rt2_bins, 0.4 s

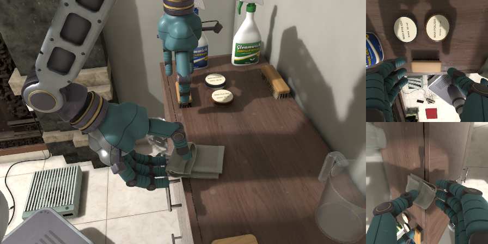R 474 -374 36, 45 -45 -77, -54 55 -63, 55, tips 0 -43 232, 37 40 234, 0 40 235, -37 40 234. L 739 -217 74, 0 1 -100, -74 -67 0, 131, tips 0 81 232, 37 -78 235, 0 -78 235, -37 -78 234. Camera 97 -714 631, 58 46 -67, 59 -81 -4

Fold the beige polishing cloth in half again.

0 131 125 158 154 151 122 232 128 141 128 128 116 128 128 115 128 128 115 128 128 128 128 128 128 128 89 128 128 128 128 128 128 128 128 128 128 128 128
